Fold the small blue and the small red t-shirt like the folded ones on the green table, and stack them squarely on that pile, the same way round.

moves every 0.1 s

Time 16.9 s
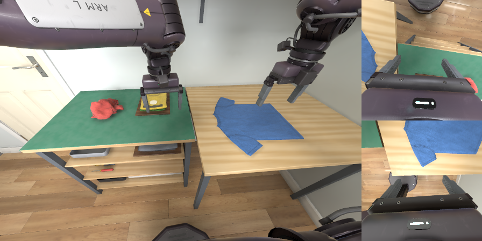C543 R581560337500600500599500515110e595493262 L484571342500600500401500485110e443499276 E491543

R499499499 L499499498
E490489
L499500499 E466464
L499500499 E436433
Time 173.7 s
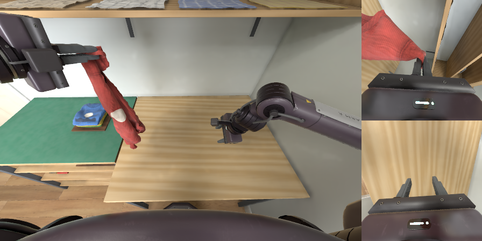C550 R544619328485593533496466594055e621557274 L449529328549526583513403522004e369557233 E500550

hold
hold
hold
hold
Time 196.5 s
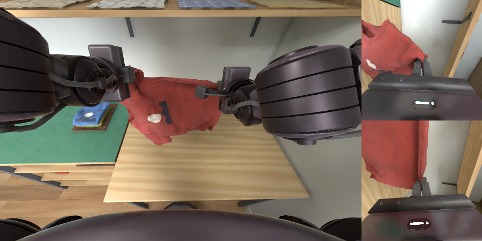C550 R533557338499542591500409542003e601504272 L462546337500542591499409542004e392503260 E500550

hold
hold
hold
hold
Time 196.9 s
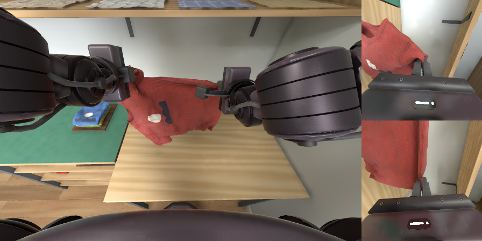C550 R533557337499542591500409542003e601504272 L462546337500542591499409542004e392503260 E500550

hold
hold
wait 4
R502500504e502501499 L501500504
R504501509501500500500e504501498 L502501509
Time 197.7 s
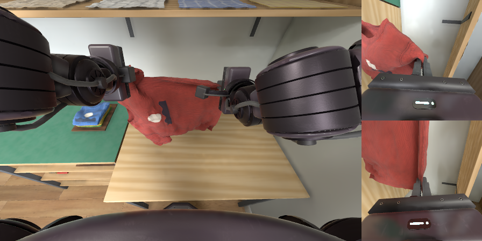C550 R533557338499542591500409542003e602504272 L462546338500542591499409542004e393503260 E500550

R506502513502500500500e507503498 L503502513501500500500
R507502515502500500500e508510502 L504502516502500500500
R508502517502500500500 L503502517503500501500
R508502519503500500500 L503502519
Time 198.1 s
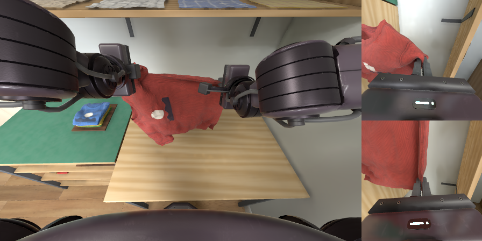C550 R536559345499540592500408540003e605507272 L463547345499540592500408540004e394504264 E500550

R508502521503500500500 L504503521502499500500
R509503523503500500500 L504504523503499500500
R510504525503500500500 L504504525504500500500e506503513
R510504526503500500500 L503504526503500500500
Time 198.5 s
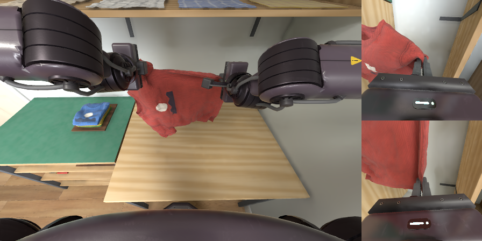C550 R539560356499537593500407537003e609514273 L465549356499536593500407536004e397505270 E500550

R509504527504500499500e506512503 L502504527503500500500
R508505528504500499500 L502504528503500500500
R507505529503501500500 L501505529504500500500
R507505530503501500500 L501506530504500500500
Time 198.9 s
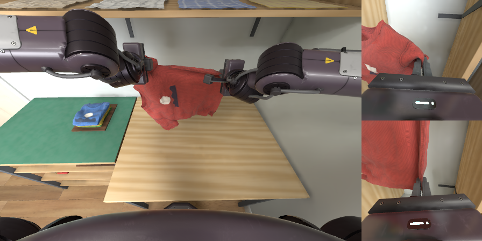C550 R542563369499532595500405532003e611519275 L466552369500532595500405532004e399508276 E500550

R507506530504500500500 L501505530503500500500e508506513
R507506530e498506507 L500505530503499500500e509505513
R507506529503500500500e494503509 L500505529503499501500e509507514
R505506529503500500500e492503511 L499506528503500501500e509507513
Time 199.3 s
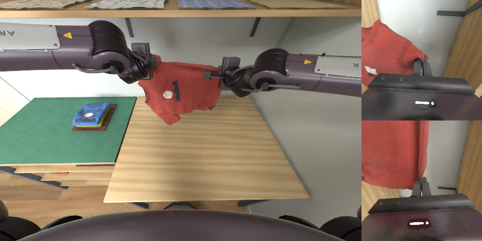C550 R544566382499529596500404529003e610522278 L468555382499529596500404529004e403510282 E500550

R505507528503500500500e493508513 L498506528503500500500e509507513
R505506527503501499500e493510514 L498506527503499500500e510507513
R505506526503501499500 L498506525503499500500e511507513
R504506524503500500500e492510513 L498505524503499501500e511506512
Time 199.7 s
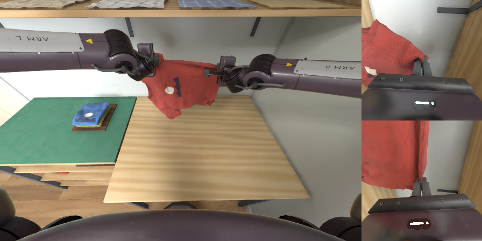C550 R546569395499525597499403525003e607525283 L468558394500525597499403525004e407513286 E500550

R504505522e494514512 L497504522e511506511
R504505520502501500500 L497504520502499500500
R504505518502501500500 L497504518502500500500e506512511
R503504516502501500500 L496503516502500500500e502515511
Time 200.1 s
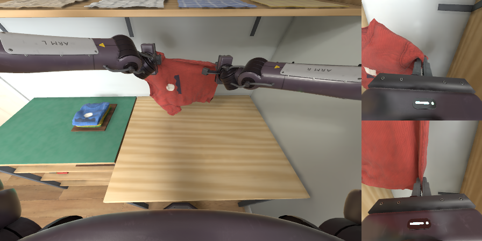C550 R546572403499523597500403523003e604529287 L468560403500523597500403523004e410516291 E500550

R502503514 L495503513502499500500
R503502511502501499500 L495502510
R503501505 L496500505
L497498501501499501500
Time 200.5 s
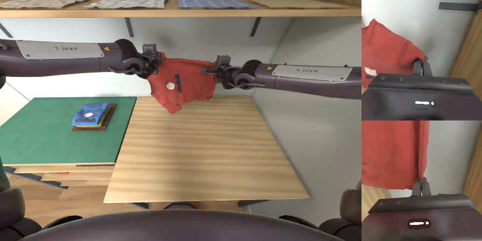C550 R546574409499521598500402521003e602530290 L468563408500522598499402522004e411519293 E500550

hold
R503499499
hold
hold
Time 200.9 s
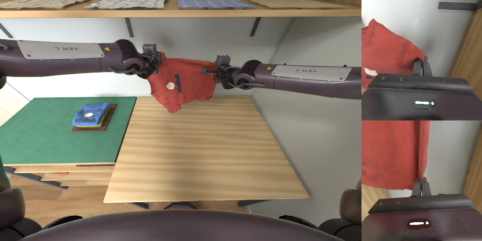C550 R546574409499520598500402520003e601530290 L468562409500521598500402521004e411519293 E500550

L496499499
hold
hold
hold
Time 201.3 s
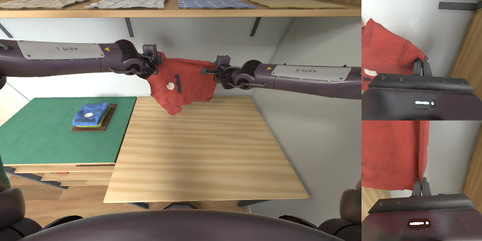C550 R546574409499520598500402520003e601530290 L468563408500521598500402521004e411519293 E500550

hold
hold
hold
hold
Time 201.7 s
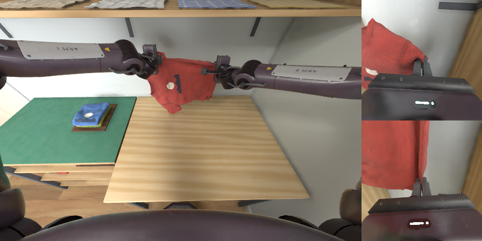C550 R546574409499520598500402520003e601530290 L468563408500521598500402521004e411519293 E500550

hold
hold
hold
hold
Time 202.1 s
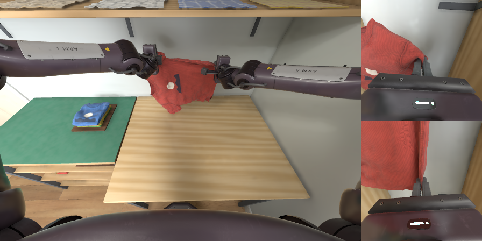C550 R546574409499520598500402520003e601530290 L468563408500521598500402521004e411519293 E500550

hold
hold
hold
hold
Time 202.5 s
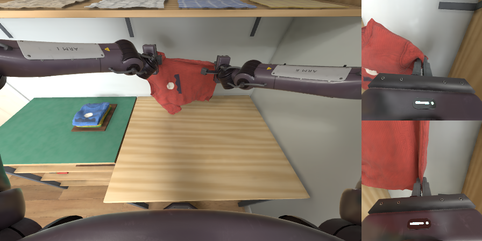C550 R546574409499520598500402520003e601530290 L468563408500521598500402521004e411519293 E500550

hold
hold
hold
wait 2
R503500499 L496499499
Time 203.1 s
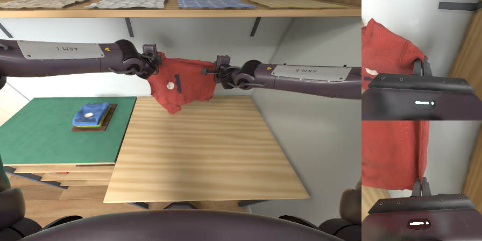C550 R546574409499520598500402520003e601530290 L468563408500521598500402521004e411519293 E500550

R502504498 L497503497
R502508497 L498507495500499500500
R501511495499500500500 L498510494
R501512495 L498511494499499500500
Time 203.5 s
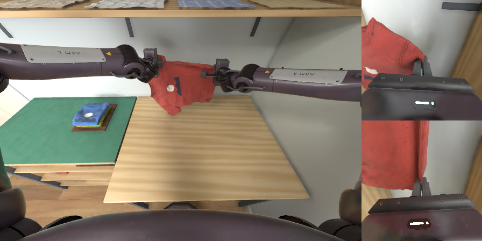C550 R546578408498522598500402522003e602531291 L469567407500522598500402522004e411520293 E500550

R501513494e500510503 L498512492
R500513493500501500500e502515503 L498512490499499501500
R501513492499501500500 L497512488498499501500
R502514491 L497512486497499500500
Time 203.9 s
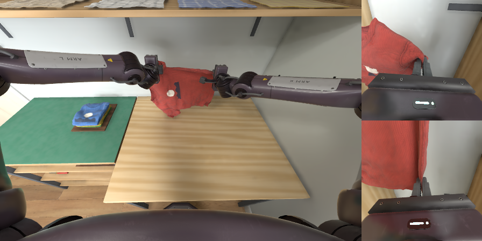C550 R545584405499523597500403523003e603535291 L469573403500525597500403525004e410522293 E500550

R501515489498501500500 L497513484497499500500
R501516487497501500500 L498514483497499500500e498503500
R502515485497500499500 L498514481496499500500e498501499
R502515482497500499500 L498514479496499500500
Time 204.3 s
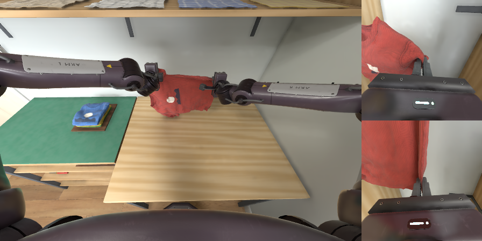C550 R545591400499527596499404527003e605537290 L469579395500530595500405530004e408523293 E500550

R502515480496501500500 L498515478496499500500
R502516479496501500500 L498516477496500501500
R502516478496501500500 L498516476496500500500
R502517477496500500500e504502496 L497517476495499500500e497504500
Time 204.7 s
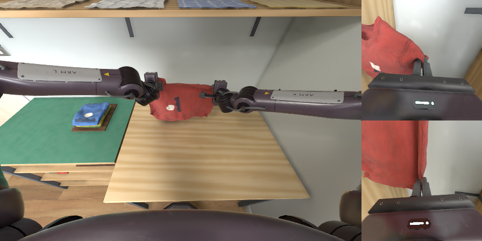C550 R545598391499533594500406533003e608539288 L469587386500536593499407536004e405525292 E500550

R502518476496500500500 L498518475494499500500e499503501
R502518476495501499500e507509494 L498519475493499501500
R503519476495501499500e509516494 L498520475492499501500
R502520477495501500500 L498521474492500500500
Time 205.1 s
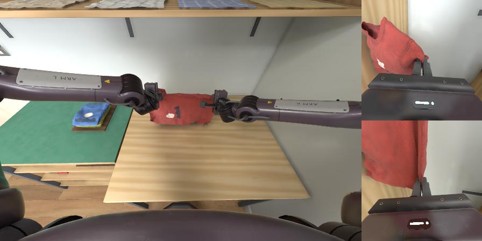C550 R545605382499539592499408539003e611542285 L469594377499544590500410544004e404527292 E500550

R502520477494501500500 L498521474492500500500
R501520476494500499500 L498522473492499500500
R502521475494500500500 L498523473492499500500
R502522474494501500500 L498523473492499501500e503504503
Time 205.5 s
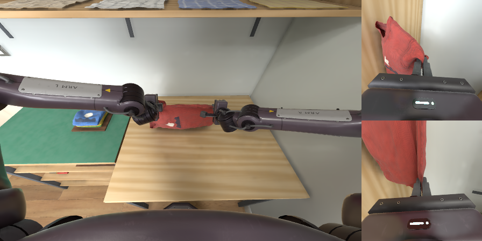C550 R546616371499548588500412548003e614545283 L469606364500556583499417556004e402530292 E500550

R502521475494501499500e502505498 L498522472491500501500e504503503
R502521475494501499500e501504499 L498522472491500501500e501505502
R502521475494501500500e502504498 L498522471491499500500e502506503
R501521474494500500500 L498522471492499500500
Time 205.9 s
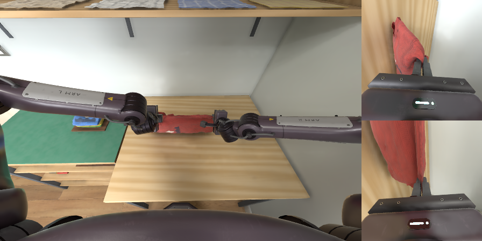C550 R546625360499555583500417555003e615547281 L469615353500566575499425566004e403531293 E500550

R502521474494500500500 L498522471491500501500
R502520474494501499500 L498521471491500501500
R501520474494501499500e503513497 L498520471491499501500
R501520474494500500500e506513494 L499520470490500501500
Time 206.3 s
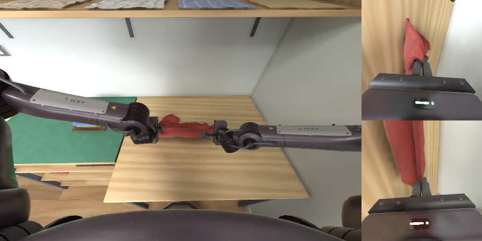C550 R546634349499563578499422563003e617551280 L469625341500575566499434575004e404535295 E500550

R502519475494500500500 L499520470490500501500
R502518474493501500500 L498519470490500500500e503506503
R501517475493501499500 L498518471490500500500e502504502
R501517475493500499500 L498518471490500501500
